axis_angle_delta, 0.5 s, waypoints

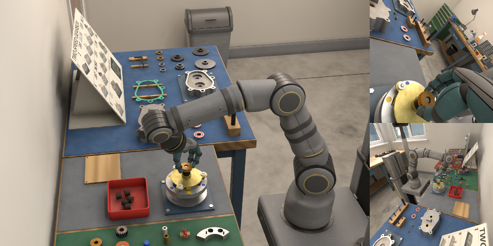R 396 -64 110, 0 0 -100, -81 -58 0, 24, tips 13 20 104, 20 57 105, 5 57 105. Base. Camera 547 993 979, -12 -82 -56, -99 15 -1

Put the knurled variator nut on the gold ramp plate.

position: 0.0 0.0 0.0; rotation: 0.00 0.00 1.00 20.0; gripper: 2.8; thumb: 0.0 -0.1 0.0; index: 0.0 0.2 0.0; middle: 0.0 0.1 0.0
base: 0.0 0.0 0.0
